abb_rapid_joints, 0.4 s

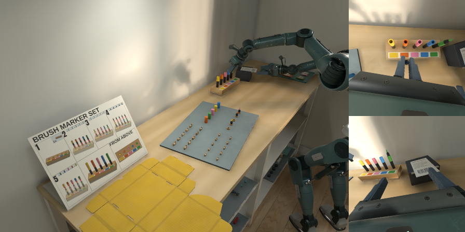R joints 79 -10 -115 47 -45 -16 -34, 654 209 108, 67 72 -18, 73 -68 0, 110. L joints 107 -11 110 82 -86 -56 127, 581 484 166, 46 19 -87, 38 -92 0, 11. Torso joints 352. Base. Camera -836 1264 795, 82 -23 -53, -27 -96 0
T_ROB_R: MoveAbsJ [79.5,-9.5,-114.5,46.7,-44.7,-16.2,-34.4], vmax, fine, tool0;
T_ROB_R: g_MoveTo 110.0;
T_ROB_L: MoveAbsJ [107.2,-11.2,110.4,81.8,-85.9,-56.2,127.4], vmax, fine, tool0;
T_ROB_L: g_MoveTo 11.5;
Set_torso [351.7];
Set_base [0.0,0.0,0.0];

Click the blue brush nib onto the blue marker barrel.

T_ROB_L: MoveAbsJ [102.1,-6.5,109.5,57.7,-92.1,-56.6,142.5], vmax, fine, tool0;
T_ROB_L: g_MoveTo 0.4;
